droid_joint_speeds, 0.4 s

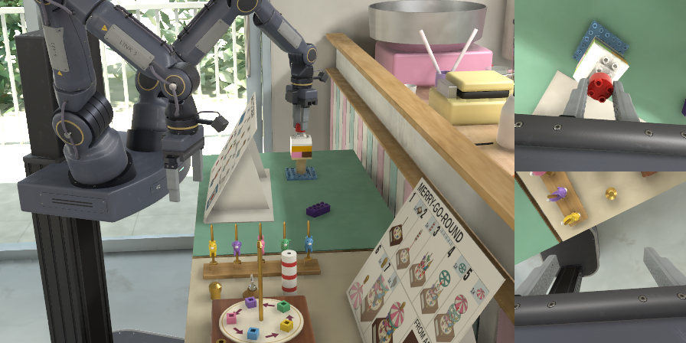R joints 2 9 -6 120 -25 51 7, 353 -286 243, 0 0 -100, 0 -100 0, 110. L joints -7 44 -64 94 32 54 -13, 405 466 168, -2 -4 -100, 76 -66 1, 30. Torso joints 578. Base. Camera 910 -1476 747, -30 89 -34, 95 31 -2

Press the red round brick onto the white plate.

[0.00, 0.00, 0.00, 0.00, 0.00, 0.00, 0.00, 0.00, 0.05, 0.04, 0.06, 0.01, 0.04, -0.07, -0.03, 1.00, 0.000, 0.000, 0.000, 0.000]
